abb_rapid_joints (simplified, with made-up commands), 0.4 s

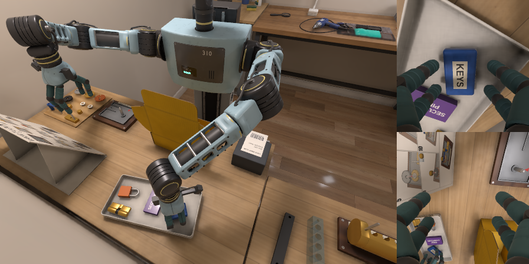R joints 108 70 -82 105 -78 112 37, 425 -339 256, 1 0 -100, -100 0 -1, 80, tips 19 -48 131, 19 48 131, -19 48 131, -19 -48 131. L joints 100 7 -125 56 -61 69 74, 584 82 34, 0 0 -100, 83 56 0, 58, tips 19 37 131, 19 -37 131, -19 -37 131, -19 37 131. Torso joints 679. Base. Camera 752 242 647, -62 -25 -74, -35 94 -3
T_ROB_R: MoveAbsJ [107.7,70.4,-81.8,104.9,-77.6,112.0,37.2], v10, fine, tool0;
T_ROB_R: g_MoveTo 79.6;
T_ROB_R: Set_thumb [18.6,-47.7,131.4];
T_ROB_R: Set_index [18.6,48.1,131.3];
T_ROB_R: Set_middle [-18.6,48.1,131.3];
T_ROB_R: Set_ring [-18.6,-48.1,131.3];
T_ROB_L: MoveAbsJ [100.2,7.4,-125.0,55.7,-61.2,69.3,73.7], v10, fine, tool0;
T_ROB_L: g_MoveTo 58.2;
T_ROB_L: Set_thumb [18.6,37.5,131.3];
T_ROB_L: Set_index [18.6,-36.9,130.7];
T_ROB_L: Set_middle [-18.6,-37.5,131.2];
T_ROB_L: Set_ring [-18.6,37.1,130.6];
Set_torso [679.4];
Set_base [0.0,0.0,0.0];

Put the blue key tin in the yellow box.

T_ROB_R: g_MoveTo 79.4;
T_ROB_R: Set_thumb [18.6,-47.9,131.4];
T_ROB_R: Set_index [18.6,47.7,130.9];
T_ROB_R: Set_middle [-18.6,47.7,130.9];
T_ROB_R: Set_ring [-18.6,-47.7,130.9];
T_ROB_L: MoveAbsJ [97.7,7.2,-121.9,50.0,-57.1,74.2,67.9], v60, fine, tool0;
T_ROB_L: g_MoveTo 58.4;
T_ROB_L: Set_thumb [18.6,37.4,131.0];
T_ROB_L: Set_index [18.6,-37.2,130.7];
T_ROB_L: Set_middle [-18.6,-37.5,131.0];
T_ROB_L: Set_ring [-18.6,37.3,130.7];
Set_base [0.0,-0.1,0.0];
